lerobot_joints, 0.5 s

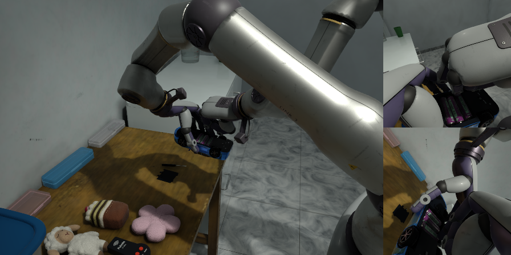R joints -48 59 113 -115 57 118, 498 166 192, 40 -30 -86, 88 40 27, 0, tips 23 48 88, 22 52 137, 5 36 99, -11 30 88. L joints 8 48 75 28 64 -72, 511 199 172, -39 -25 -89, -52 85 -1, 66, tips 17 -7 137, 26 -89 138, 6 -89 138, -15 -88 133. Camera -81 667 612, 71 -52 -47, -59 -81 0
{"right_j1.pos": -48.4, "right_j2.pos": 59.3, "right_j3.pos": 112.9, "right_j4.pos": -115.4, "right_j5.pos": 56.7, "right_j6.pos": 118.4, "right_grip.pos": 0, "right_thumb_x.pos": 23.5, "right_thumb_y.pos": 48.1, "right_thumb_z.pos": 88.4, "right_index_x.pos": 22.5, "right_index_y.pos": 52.1, "right_index_z.pos": 137.1, "right_middle_x.pos": 5.5, "right_middle_y.pos": 36.4, "right_middle_z.pos": 98.5, "right_ring_x.pos": -10.9, "right_ring_y.pos": 30.4, "right_ring_z.pos": 88.2, "left_j1.pos": 8.3, "left_j2.pos": 48.1, "left_j3.pos": 74.5, "left_j4.pos": 28.1, "left_j5.pos": 64.2, "left_j6.pos": -71.7, "left_grip.pos": 63, "left_thumb_x.pos": 16.7, "left_thumb_y.pos": -6.5, "left_thumb_z.pos": 137.0, "left_index_x.pos": 25.9, "left_index_y.pos": -89.2, "left_index_z.pos": 138.1, "left_middle_x.pos": 5.5, "left_middle_y.pos": -89.0, "left_middle_z.pos": 137.8, "left_ring_x.pos": -15.1, "left_ring_y.pos": -87.5, "left_ring_z.pos": 133.5}

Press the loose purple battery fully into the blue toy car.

{"right_j1.pos": -50.0, "right_j2.pos": 59.8, "right_j3.pos": 112.1, "right_j4.pos": -113.6, "right_j5.pos": 56.7, "right_j6.pos": 118.0, "right_grip.pos": 0, "right_thumb_x.pos": 23.1, "right_thumb_y.pos": 48.2, "right_thumb_z.pos": 88.0, "right_index_x.pos": 22.4, "right_index_y.pos": 51.9, "right_index_z.pos": 136.7, "right_middle_x.pos": 5.5, "right_middle_y.pos": 36.6, "right_middle_z.pos": 98.7, "right_ring_x.pos": -11.0, "right_ring_y.pos": 30.3, "right_ring_z.pos": 88.0, "left_j1.pos": 8.3, "left_j2.pos": 48.1, "left_j3.pos": 74.4, "left_j4.pos": 28.2, "left_j5.pos": 64.3, "left_j6.pos": -71.7, "left_grip.pos": 49, "left_thumb_x.pos": 18.8, "left_thumb_y.pos": -39.2, "left_thumb_z.pos": 133.1, "left_index_x.pos": 25.9, "left_index_y.pos": -72.1, "left_index_z.pos": 136.0, "left_middle_x.pos": 5.5, "left_middle_y.pos": -79.2, "left_middle_z.pos": 135.9, "left_ring_x.pos": -16.0, "left_ring_y.pos": -85.0, "left_ring_z.pos": 133.5}
